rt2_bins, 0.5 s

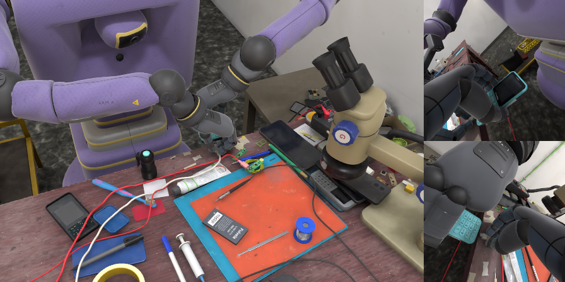R 524 129 776, 0 0 -100, 28 96 -1, 3, tips 16 30 106, 26 49 107, 7 49 107. L 434 139 777, -1 -5 -100, 9 99 -6, 47, tips 17 -10 105, 26 -72 106, 7 -72 106. Camera 1108 -126 1413, -66 28 -70, 38 92 0

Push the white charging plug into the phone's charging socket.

0 126 128 128 128 128 128 255 128 128 128 128 128 128 128 128 128 128 128 128 128 128 128 156 128 128 128 128 128 128 128 128 128
